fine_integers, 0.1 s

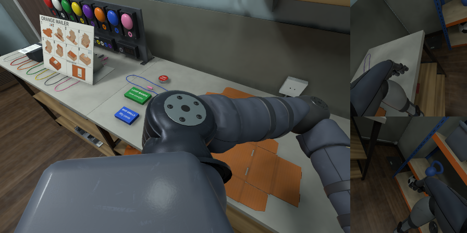R 386 -430 17, 0 0 -100, 100 0 0, 96, tips 15 -12 123, 21 106 124, 4 106 125, -13 107 122, -28 104 102. L 441 -23 80, 0 0 -100, -100 0 0, 96, tips 15 12 123, 21 -106 124, 4 -106 125, -13 -107 122, -28 -104 102. Base. Head 86 49. Camera 57 77 557, 5 65 -76, 100 -8 0
38636,-43015,1671,-22193,-22211,9,9600,1492,-1203,12307,2112,10564,12425,394,10632,12533,-1256,10667,12163,-2816,10435,10224,44122,-2272,7987,22213,-22197,-19,9600,1510,1203,12308,2108,-10570,12422,399,-10624,12529,-1252,-10686,12156,-2814,-10440,10220,0,0,0,14940,8623

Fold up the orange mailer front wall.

38658,-43032,1753,-22208,-22224,-3,9600,1492,-1200,12307,2112,10562,12425,393,10631,12533,-1256,10666,12164,-2816,10434,10224,44044,-2278,8034,22216,-22204,-2,9600,1510,1203,12308,2108,-10570,12422,399,-10624,12529,-1252,-10686,12156,-2814,-10440,10220,12,-2,1220,14936,8624
